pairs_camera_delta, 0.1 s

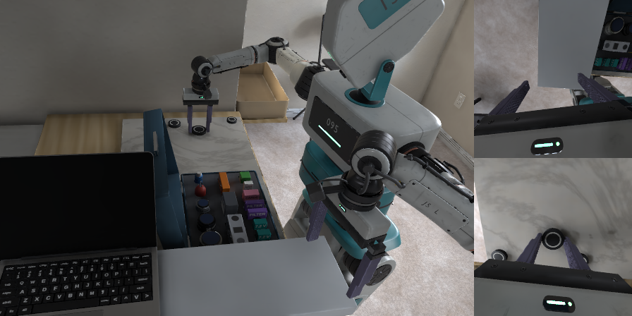R -148 -115 1540, -10 79 61, -98 4 -21, 57. L 184 199 764, -10 79 61, -40 -59 70, 128. Base. Camera 1749, 10 -79 -61

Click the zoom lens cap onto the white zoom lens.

R: position x=+5 y=-19 z=-27 grip=-10 | L: position x=+0 y=+0 z=+0 | base forward=+0 left=+0 turn_left=+0.0
